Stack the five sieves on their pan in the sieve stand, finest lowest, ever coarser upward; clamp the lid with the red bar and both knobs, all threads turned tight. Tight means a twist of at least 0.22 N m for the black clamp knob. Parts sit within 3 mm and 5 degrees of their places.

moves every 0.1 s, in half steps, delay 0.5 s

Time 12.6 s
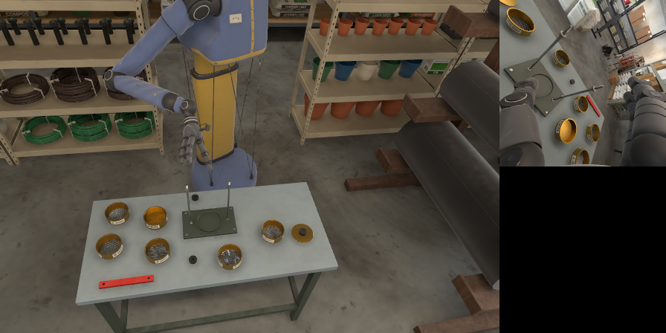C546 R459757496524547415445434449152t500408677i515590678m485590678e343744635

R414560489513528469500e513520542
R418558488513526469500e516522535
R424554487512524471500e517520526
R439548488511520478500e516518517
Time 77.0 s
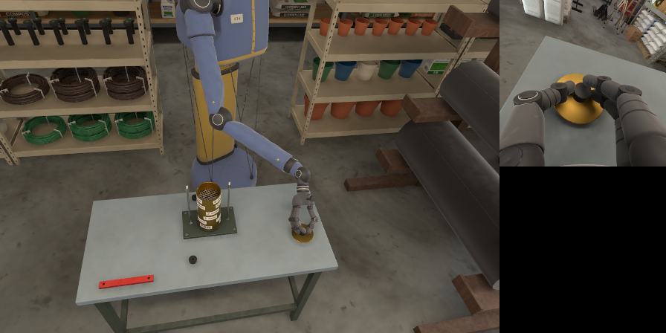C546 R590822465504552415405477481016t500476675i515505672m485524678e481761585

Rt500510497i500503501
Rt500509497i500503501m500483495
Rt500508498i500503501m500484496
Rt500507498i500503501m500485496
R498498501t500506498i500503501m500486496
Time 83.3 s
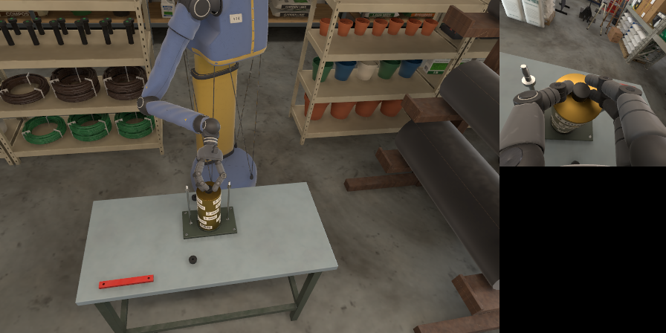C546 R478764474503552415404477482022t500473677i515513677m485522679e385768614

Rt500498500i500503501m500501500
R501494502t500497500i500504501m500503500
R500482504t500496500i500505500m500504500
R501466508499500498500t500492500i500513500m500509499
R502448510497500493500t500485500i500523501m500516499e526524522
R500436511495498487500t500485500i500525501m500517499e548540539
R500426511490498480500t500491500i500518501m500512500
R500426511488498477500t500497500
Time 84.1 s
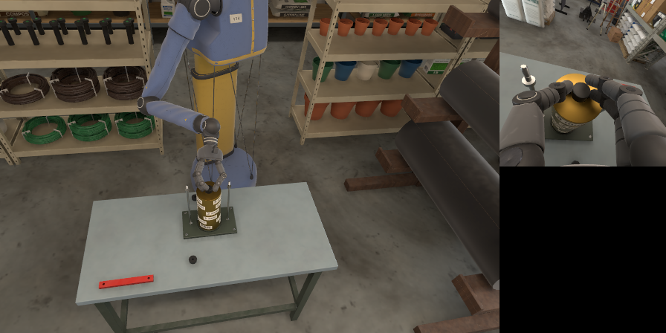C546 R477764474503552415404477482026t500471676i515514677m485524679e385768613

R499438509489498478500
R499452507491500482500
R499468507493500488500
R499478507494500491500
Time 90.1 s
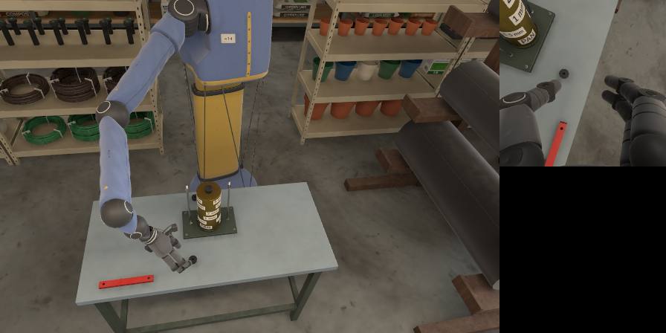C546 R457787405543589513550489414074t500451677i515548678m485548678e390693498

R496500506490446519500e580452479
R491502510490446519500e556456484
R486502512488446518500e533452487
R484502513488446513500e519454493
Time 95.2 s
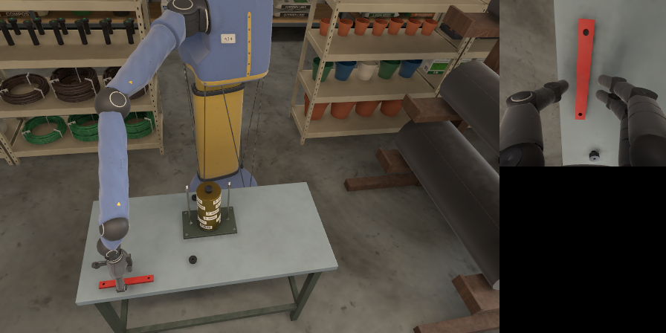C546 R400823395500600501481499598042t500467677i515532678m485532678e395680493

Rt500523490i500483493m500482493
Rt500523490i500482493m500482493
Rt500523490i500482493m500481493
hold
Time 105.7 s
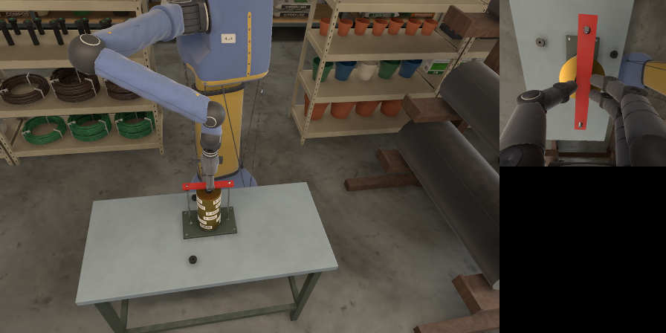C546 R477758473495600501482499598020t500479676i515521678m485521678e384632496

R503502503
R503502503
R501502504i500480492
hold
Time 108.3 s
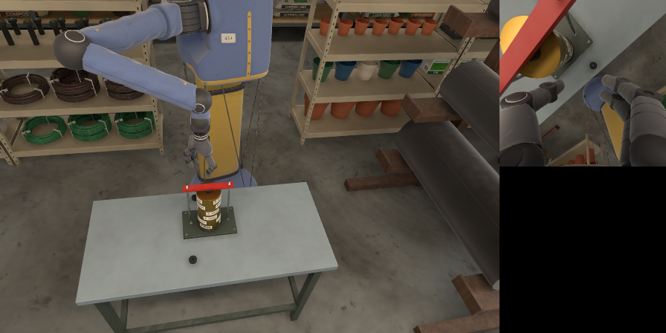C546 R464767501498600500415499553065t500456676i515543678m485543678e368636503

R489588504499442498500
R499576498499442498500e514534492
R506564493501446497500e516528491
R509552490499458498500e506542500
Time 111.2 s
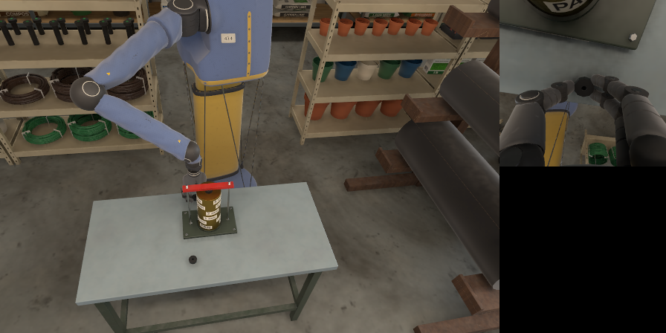C546 R457826507500600501404500471025t500476676i515523678m485523678e369676503

R497460510500494500500
R497446525498480501500
R499440539500464500500
R509434538500456500500
R521426526500456500500e506460493
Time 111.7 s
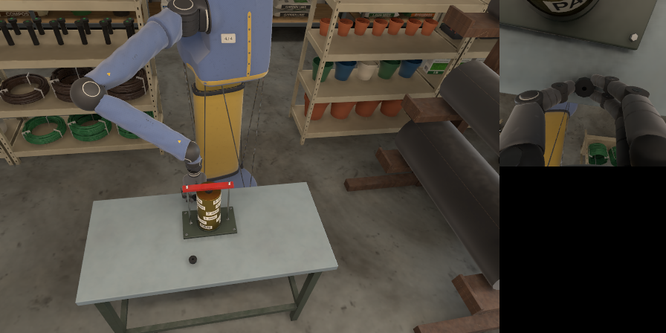C546 R457826507500600501404500471024t500476676i515523677m485523677e368675504

R536414509501462502500e519450482
R545404495501468502500e525450481
R549400487503472501500e523444482
R548400481503476501500
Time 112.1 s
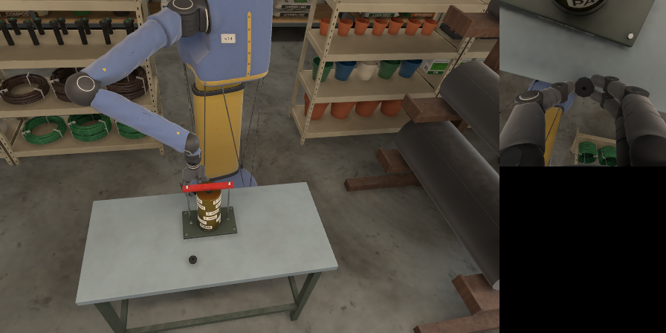C546 R456814513500600500412500453024t500476676i515523677m485523677e365669505

R548402474501480502500
R550402469501482502500
R552406462501480502500e533440485
R551408456501480502500
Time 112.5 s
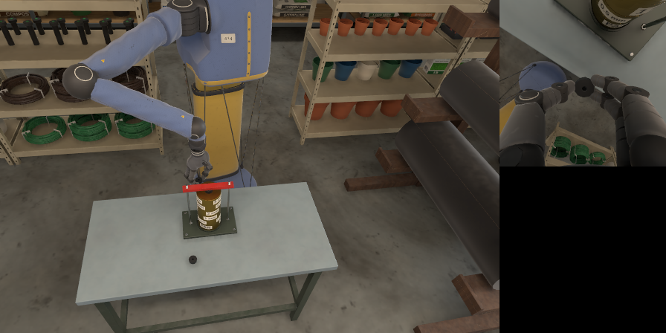C546 R464795514501600499428500430024t500476676i515523677m485523677e370658501

R552414451500482500500
R549420446500482500500
R545430441501482502500
R543440440501482502500e538444491
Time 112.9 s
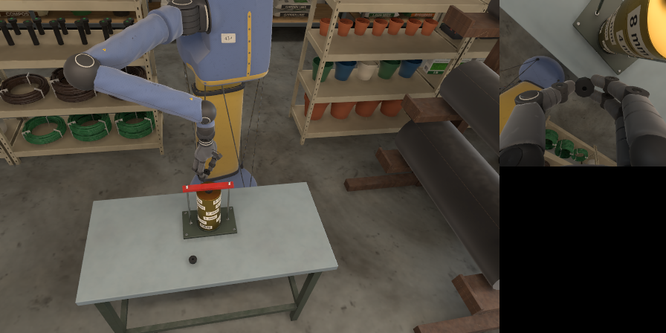C546 R474774507500600500441500420024t500476676i515523677m485523677e377645497

R539452446500484500500e539436495
R534462450498486501500e533456496
R528478457498488501500e526482494
R522490463499490498500e517496495
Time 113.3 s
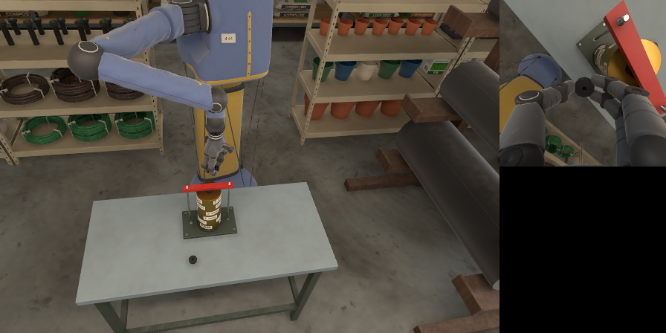C546 R485756496500600500453500412024t500476676i515523677m485523677e384635495

R512502476499494498500
R506508489
R504506499
R503500503498500501500
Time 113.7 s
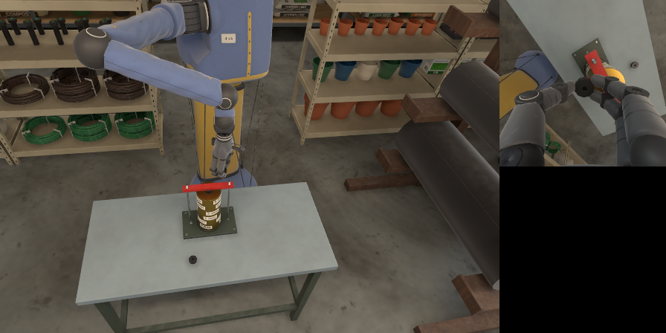C546 R493748483500600500464500407024t500476676i515523677m485523677e393625493

hold
hold
hold
hold
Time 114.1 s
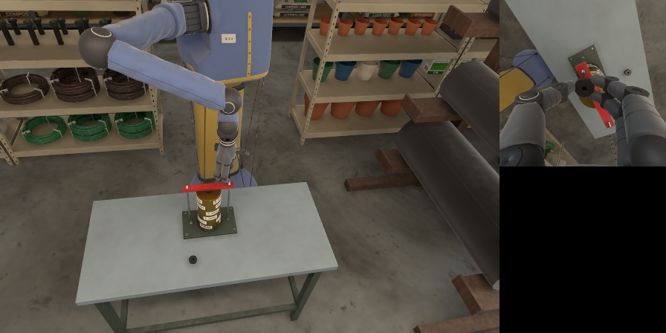C546 R495749478500600501468501405024t500476676i515523677m485523677e395625493

hold
hold
hold
R508498503
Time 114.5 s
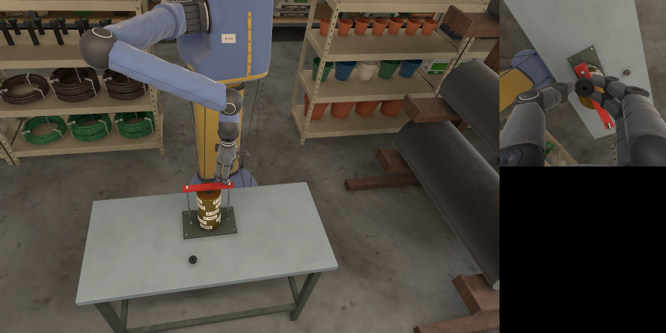C546 R495749478500600500468500405024t500476676i515523677m485523677e395625493

R514500503
R516504502
R514506503
R510504503
R505502502
R503504503
R501504504
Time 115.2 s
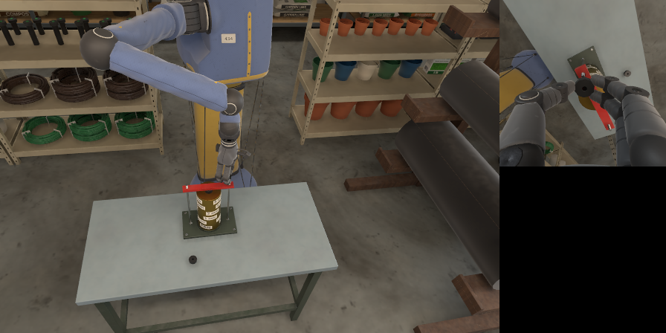C546 R497749478500600500468500405024t500476676i515523677m485523677e397625492

R501504504
R501504504
R501506504
R501508502
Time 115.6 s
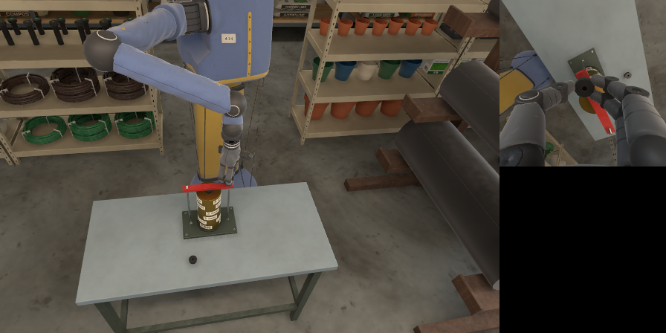C546 R499751478500600500467500405024t500476676i515523677m485523677e399626491

R501508502
R501506504
R501504504
R501504504
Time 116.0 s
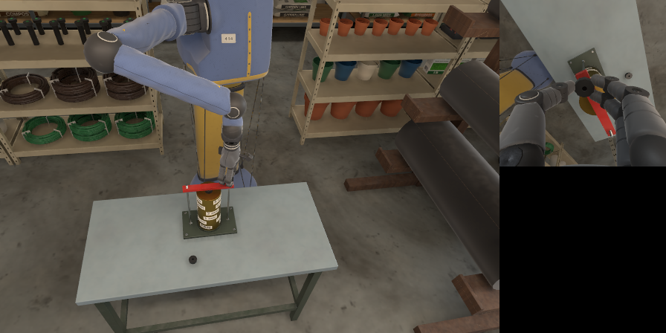C546 R499753478500600500468500405024t500476676i515523677m485523677e399627491

hold
hold
hold
R501498504500518500500
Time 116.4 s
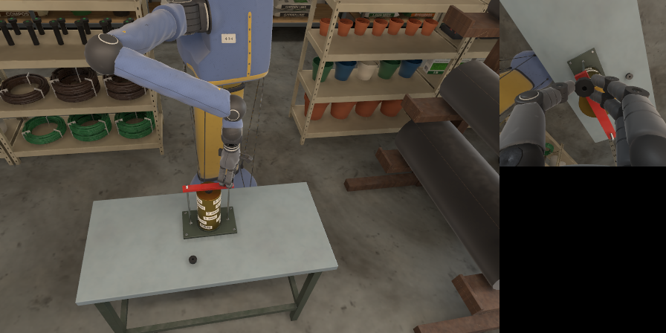C546 R499755478500600500468500405024t500476676i515523677m485523677e399629491

R503498503500542500500
R503498501500566500500
R503498501500586500500e499518498
R503498501500596500500
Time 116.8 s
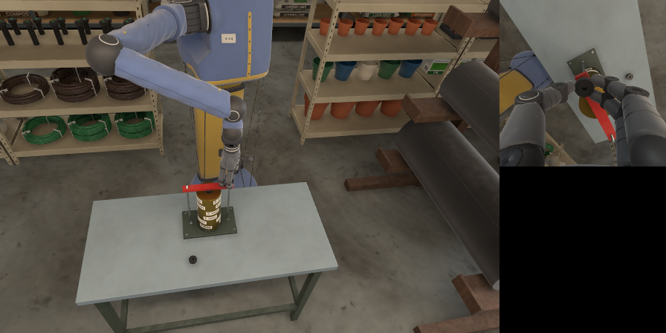C546 R499755478500600500468500405024t500476676i515523677m485523677e399629491

R503498501500596500500
R502498499500596500500e497520499
R500498500500596500500
R500498500498596501500
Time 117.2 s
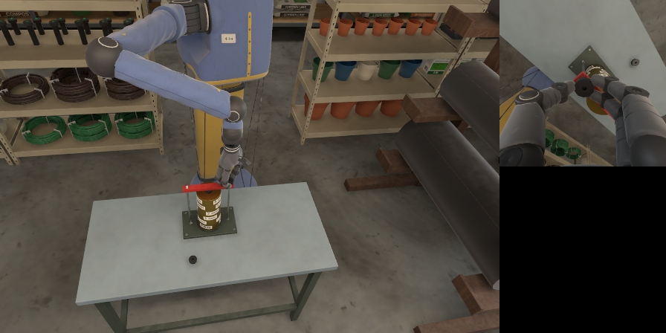C546 R499755477500600500428500431024t500476676i515523677m485523677e399631490

R500498500498596501500e496518500
R500498500500598500500
R498498501500598500500
R498498501500596500500e494518500
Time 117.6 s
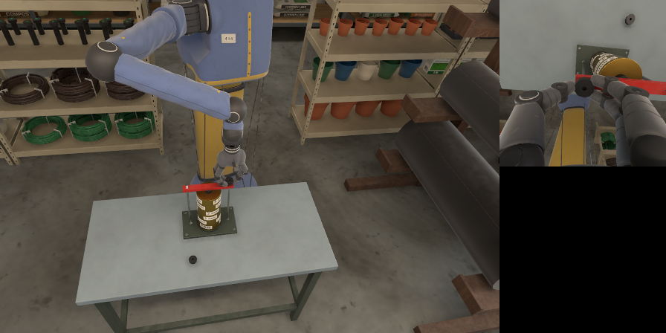C546 R499755477500600500400500497024t500476676i515523677m485523677e398635490

R498498501501594502500
R498498501499596503500
R497498503498596501500e496516501
R497498503498596501500
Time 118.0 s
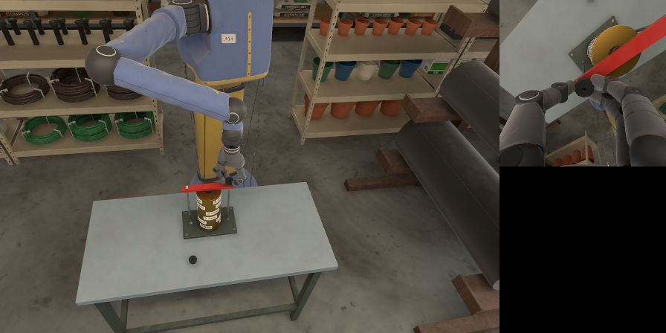C546 R499755476500600500424500566024t500476676i515523677m485523677e396639490

R497498503500596500500
R497498503500594500500e496502501
R497498503499590503500e506476500
R498498505499588503500
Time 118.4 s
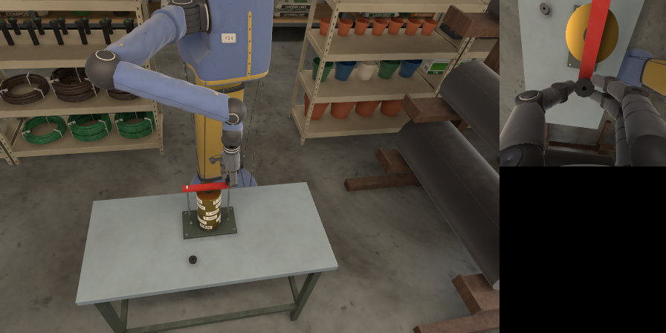C546 R499755476500600500488500599024t500476676i515523677m485523677e395642490

R500498504500590500500e496510501
R498498505500592500500
R498498505500590500500
R500498504500588500500e498510501
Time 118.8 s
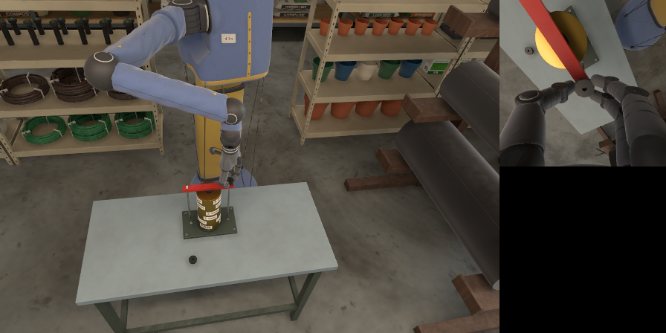C546 R498755476500600500556500583024t500477676i515523677m485523677e395641490

R500498506499588503500e508478499
R500498506499588503500e508478499
R502500506500590500500
R500498504500590500500
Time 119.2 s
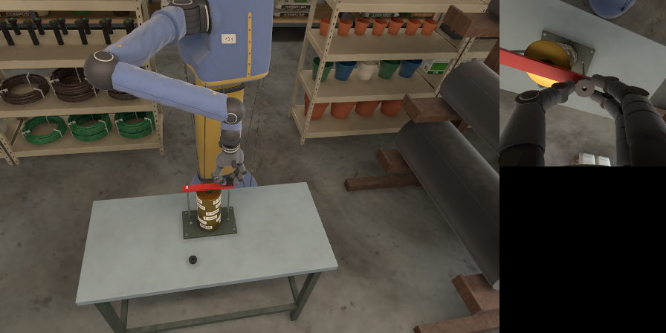C546 R498755477501600500596499528024t500477676i515523677m485523677e394644490

R500498504500590500500e500516500
R502498506501592502500
R502498506501592502500
R501498504500580500500e498512501
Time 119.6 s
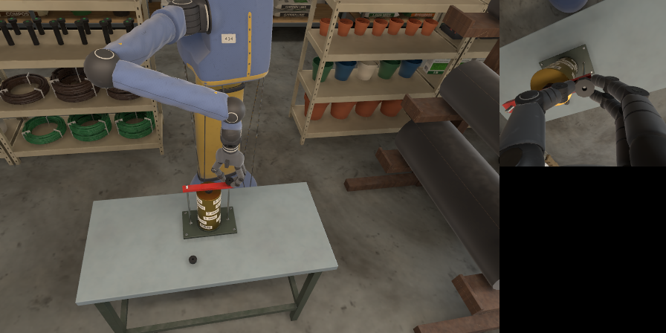C546 R498756477500600500592500461024t500476676i515523677m485523677e394642490

R501498504500546500500
hold
hold
Rt500521492i500483495m500483495e503496501
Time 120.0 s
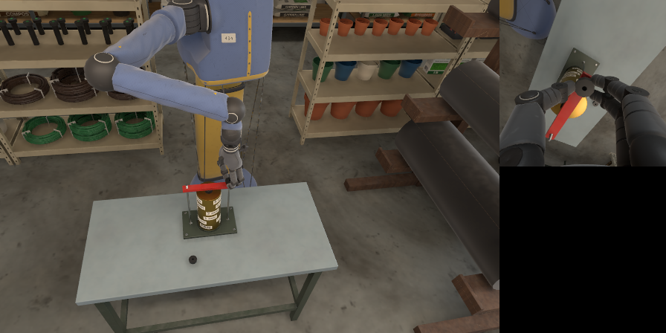C546 R498756478500600500546500411024t500476676i515523677m485523677e394645490

R501498504500494500500t500510497i500492498m500492498e504486500
R501498504500490500500t500499500i500501500m500501500e504480500
R501500504500482500500t500498500i500501500m500502500e506482500
R501500504500450500500t500498500i500503500m500503500
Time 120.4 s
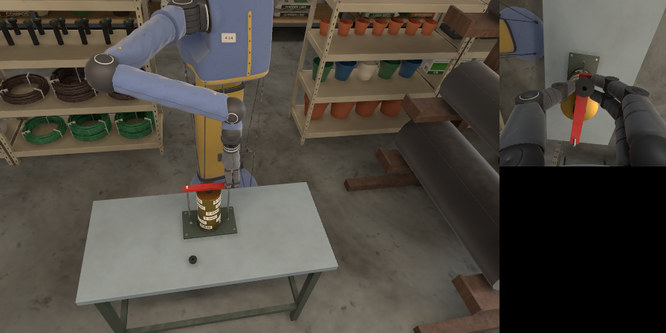C546 R498756478500600500527500404024t500476676i515523677m485523677e394645490

R501498502500420500500t500497500i500503500m500504500e504488500
R499496503500408500500t500495500i500505500m500505500
R499494503500406500500t500495500i500504500e501484502
R501496502500404500500m500503500
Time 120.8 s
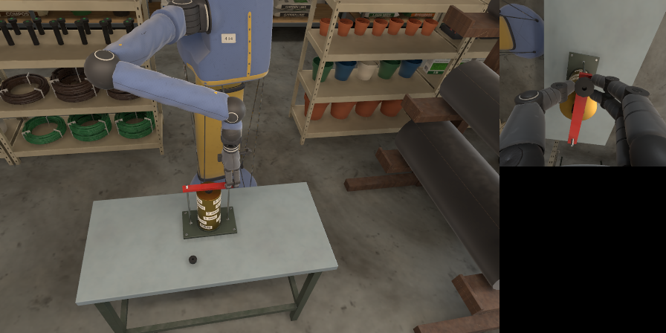C546 R498756478500600500533500406028t500474676i515525678m485524678e395641490

R501498502500406500500e504488500
R501496502500406500500
R501496502500406500500t500499500e503486501
R502498499500406500500
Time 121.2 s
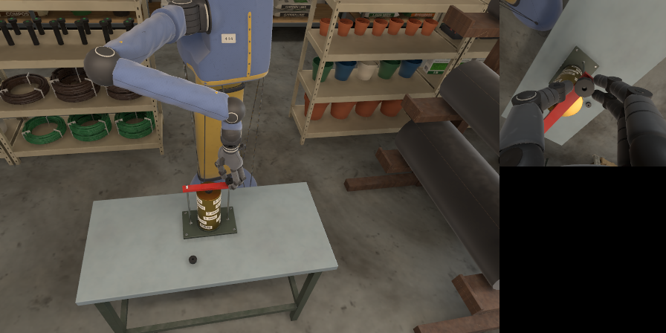C546 R498756477500600500584500446037t500470676i515530678m485529678e396637490

R502496499500406500500e504486500
R503498501500406500500
R503498501500406500500e504486500
R503498501500406500500
